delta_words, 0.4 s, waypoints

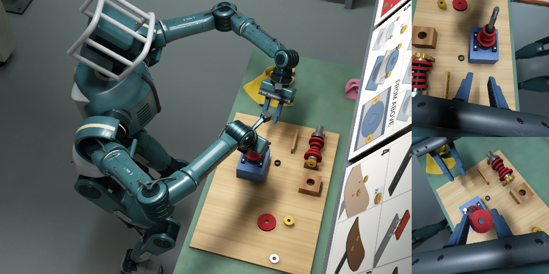R 104 1454 1043, 32 85 43, 80 1 -60, 44. L 152 1518 1196, -25 84 -48, -89 0 46, 31. Base. Camera 2521, -3 80 59, 100 4 0

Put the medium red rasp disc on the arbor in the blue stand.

R left 6 down 3 away 45 tipaway 0 close 9 L right 0 B500500500
